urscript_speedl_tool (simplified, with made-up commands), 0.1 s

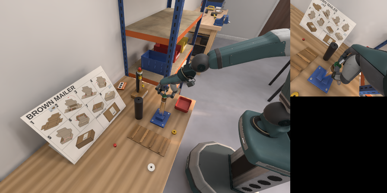R 114 471 489, -7 98 -16, -90 0 44, 8, tips 17 30 106, 18 63 108, 7 43 66. Base. Camera 1440, 2 70 72, 100 -3 0

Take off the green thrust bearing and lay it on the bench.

speedl(in_tool([0.012, 0.000, -0.065, 0.00, 0.00, 0.00]), a=5)
rq_move(255)
set_thumb([0.000, 0.000, 0.000])
set_index([0.000, 0.000, 0.000])
set_middle([0.000, 0.000, 0.000])
set_base([0.000, 0.000, 0.00])
